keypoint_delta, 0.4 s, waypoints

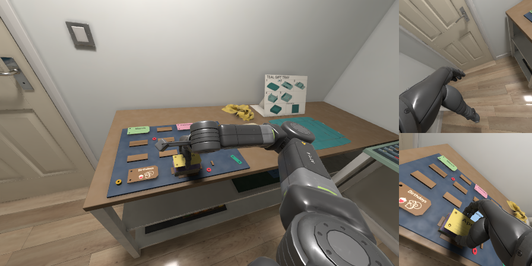R -13 398 345, -1 100 1, -29 -1 96, 53, tips 16 12 124, 24 80 125, 6 80 125, -10 42 56, -22 42 51. L -555 182 -104, 0 100 0, 61 0 -80, 96, tips 15 12 123, 21 -106 124, 4 -106 125, -13 -107 122, -28 -104 102. Base. Head -38 30. Camera 471, 6 61 79, 99 -11 0

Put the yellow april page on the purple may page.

R500504500496500515505500487t500518497i499490499m500491498r500501499l501500500 L500500500
